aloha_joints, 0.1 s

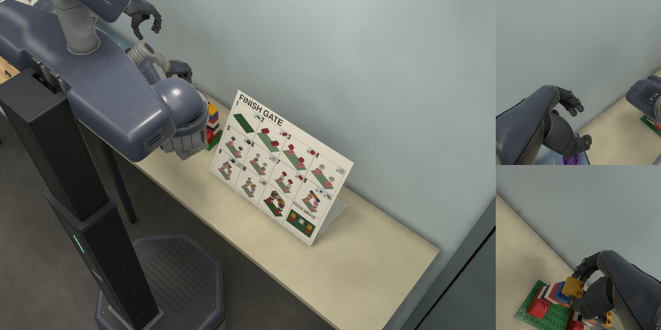R joints -51 38 -21 66 -24 -93 57, 399 186 154, 2 -17 -99, 100 10 0, 25, tips 14 27 124, 24 67 125, 6 67 125, -10 43 56, -22 41 51. L joints 76 40 -53 123 46 -101 3, 406 318 310, 0 0 -100, -100 9 0, 41, tips 15 -19 124, 24 -75 125, 6 -75 125, -10 -40 66, -21 -39 60. Torso joints 684. Base. Camera -346 -790 1328, 44 40 -80, 67 -75 -1
[1.329, 0.692, -0.918, 2.151, 0.811, -1.769, 0.058, 0.43, 0.015, -0.019, 0.124, 0.024, -0.075, 0.125, 0.006, -0.075, 0.125, -0.010, -0.040, 0.066, -0.021, -0.039, 0.060, -0.894, 0.669, -0.373, 1.159, -0.419, -1.618, 1.001, 0.26, 0.014, 0.027, 0.124, 0.024, 0.067, 0.125, 0.006, 0.067, 0.125, -0.010, 0.043, 0.056, -0.022, 0.041, 0.051, 0.684, 0.000, 0.000, 0.000]

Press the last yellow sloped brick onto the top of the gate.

[1.329, 0.692, -0.918, 2.151, 0.811, -1.769, 0.058, 0.43, 0.015, -0.018, 0.124, 0.024, -0.075, 0.125, 0.006, -0.075, 0.125, -0.010, -0.040, 0.066, -0.021, -0.039, 0.059, -0.892, 0.668, -0.373, 1.162, -0.419, -1.619, 0.999, 0.11, 0.017, 0.058, 0.112, 0.021, 0.050, 0.119, 0.005, 0.051, 0.119, -0.010, 0.043, 0.056, -0.021, 0.041, 0.052, 0.684, 0.000, 0.000, 0.000]
